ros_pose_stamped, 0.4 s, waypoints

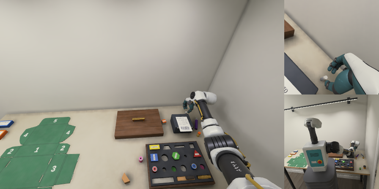R 576 -501 65, 0 1 -100, 100 2 0, 26, tips 15 26 124, 24 67 125, 6 67 125, -10 40 66, -22 39 59. Base. Camera 76 -27 706, 75 -19 -63, -25 -97 0
pose: {position: {x: 0.5762, y: -0.5012, z: 0.0651}, orientation: {x: -0.701, y: -0.713, z: -0.003, w: 0.003}}
gripper: {position: 0.0260}
thumb: {thumb_x: 0.0151, thumb_y: 0.0263, thumb_z: 0.1242}
index: {index_x: 0.0237, index_y: 0.0674, index_z: 0.1254}
middle: {middle_x: 0.0065, middle_y: 0.0672, middle_z: 0.1255}
ring: {ring_x: -0.0098, ring_y: 0.0403, ring_z: 0.0658}
little: {little_x: -0.0216, little_y: 0.0391, little_z: 0.0595}
base: {forward: 0.0000, left: 0.0000, turn_left: 0.000}

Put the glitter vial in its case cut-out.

pose: {position: {x: 0.5762, y: -0.5005, z: 0.0385}, orientation: {x: -0.701, y: -0.714, z: -0.003, w: 0.003}}
gripper: {position: 0.0259}
thumb: {thumb_x: 0.0150, thumb_y: 0.0263, thumb_z: 0.1250}
index: {index_x: 0.0237, index_y: 0.0672, index_z: 0.1250}
middle: {middle_x: 0.0067, middle_y: 0.0669, middle_z: 0.1258}
ring: {ring_x: -0.0098, ring_y: 0.0404, ring_z: 0.0658}
little: {little_x: -0.0211, little_y: 0.0392, little_z: 0.0603}
